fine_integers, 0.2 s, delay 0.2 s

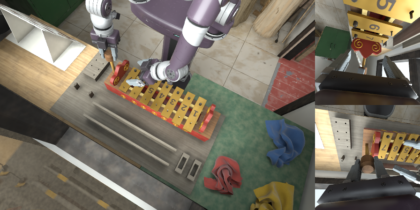R 396 -131 1015, 14 4 -99, -31 95 0, 39. L 389 -9 974, 7 -76 -65, 100 9 0, 94. Base. Camera 716 249 1675, -33 -14 -93, -50 87 5
39552,-13093,101513,-4704,29616,316,3894,38917,-879,97377,16249,17693,-7449,9397,0,0,0

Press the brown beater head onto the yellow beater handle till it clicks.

39587,-13064,101027,-4703,29621,316,2918,38923,-884,97378,16249,17695,-7450,9397,-8,11,1
